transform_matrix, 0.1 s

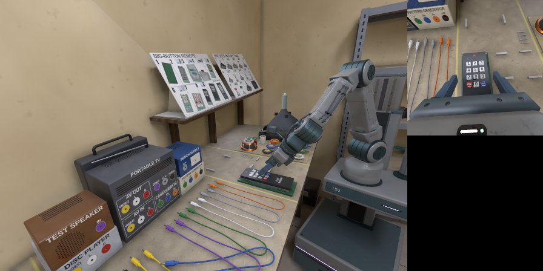R 538 -246 75, 16 -62 -77, -97 -24 -1, 84. Base. Camera 1153 122 479, -60 -73 -33, -75 66 -9
matrix: 0.181 -0.971 0.157 0.538 -0.749 -0.239 -0.618 -0.246 0.637 -0.006 -0.771 0.075; gripper: 0.084
base: 0.000 0.000 0.000

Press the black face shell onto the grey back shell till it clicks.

matrix: 0.180 -0.971 0.156 0.542 -0.749 -0.239 -0.618 -0.260 0.638 -0.006 -0.770 0.101
